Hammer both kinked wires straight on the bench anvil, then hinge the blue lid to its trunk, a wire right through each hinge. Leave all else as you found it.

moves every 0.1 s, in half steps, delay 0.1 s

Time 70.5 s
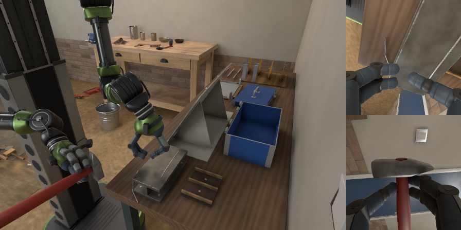C530 R440598351571490430497401512014t500483645i512514646m488514646e315572391 L478615382493599485599505487012t500515629i512486631m488485630e432587468

L508494485527436495500
L504496491518458495500
hold
hold
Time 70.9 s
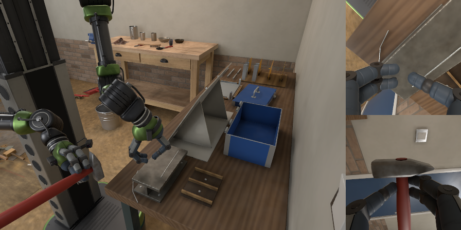C530 R440598350571490430497401512014t500483645i512514646m488514646e315572391 L479615379499600499597501524012t500515629i512486631m488485630e435583454

hold
L499498503
hold
R486504496 L490500503496494500500t500509500i500491500m500492500
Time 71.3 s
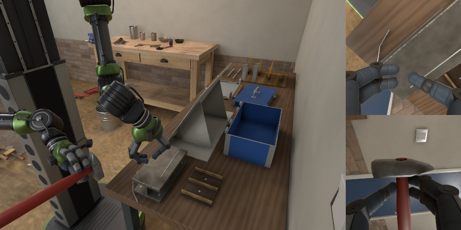C530 R440598351571489430497401512014t500483645i512514646m488514646e315572391 L479615379500600500596500527012t500515629i512486631m488485630e435582453

R463514481 L476504506488486499500t500513500i500487500m500488500
R446522475 L464508508482478501500m500489500
R441522475 L458508511479476500500
R447520478 L458510511479474500500
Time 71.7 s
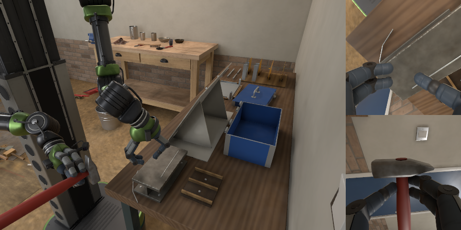C530 R436600348571490430497401512014t500483645i512514646m488514646e312570396 L477615379500600496594501533033t500526629i512476631m488476631e434583455

R453520480 L462508509478474498500
R461518482 L462510509481474499500
R467514486 L461508507480476497500
R474510489 L461510507481476499500
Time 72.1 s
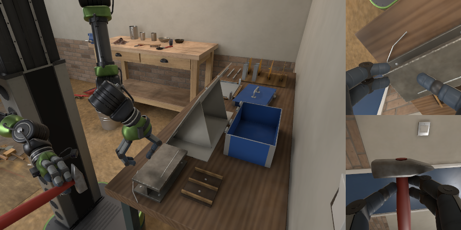C530 R428604344571490430497401512014t500483645i512514646m488514646e310566410 L471617380503599485589505545037t500528629i512473631m488473631e431585460

R476508490 L461510507479476500500
R480506493 L460520510484480500500
L461538512488486499500
L469558510
